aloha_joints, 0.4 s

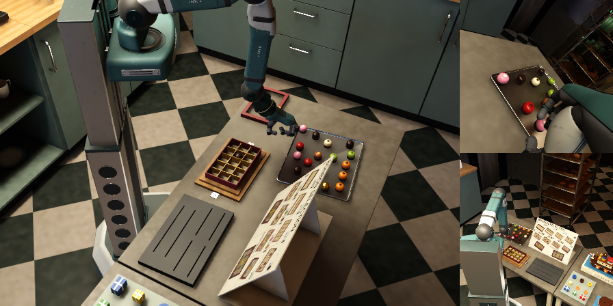R joints 9 68 116 -41 0, 510 -53 69, 0 0 -100, 99 -14 0, 18, tips 17 23 107, 17 70 108, 6 43 74. Torso joints 860. Base. Camera 228 -1265 1231, 6 70 -71, 100 -6 2
[0.151, 1.192, 2.024, -0.718, -0.008, 0.19, 0.017, 0.023, 0.107, 0.017, 0.070, 0.108, 0.006, 0.043, 0.074, 0.860, 0.000, 0.000, 0.000]

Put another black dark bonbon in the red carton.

[0.063, 1.233, 1.737, -0.476, -0.002, 0.19, 0.017, 0.023, 0.107, 0.017, 0.071, 0.108, 0.006, 0.043, 0.074, 0.860, 0.000, 0.000, 0.000]
